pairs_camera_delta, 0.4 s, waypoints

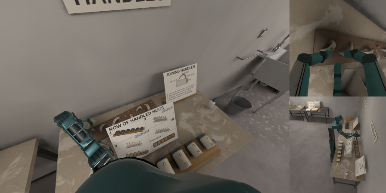R -382 224 710, 31 37 88, 90 -41 -14, 34, tips 0 -25 152, 22 13 152, -22 13 152. Base. Head -24 48. Camera 766, 0 -67 -74

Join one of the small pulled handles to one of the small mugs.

position x=-4 y=-5 z=+15 rotation rx=+0.1 ry=-0.1 rz=+0.0 grip=-15 thumb thumb_x=+0 thumb_y=+5 thumb_z=-2 index index_x=-6 index_y=-3 index_z=-2 middle middle_x=+7 middle_y=-4 middle_z=-2 | base forward=+0 left=+0 turn_left=+0.0
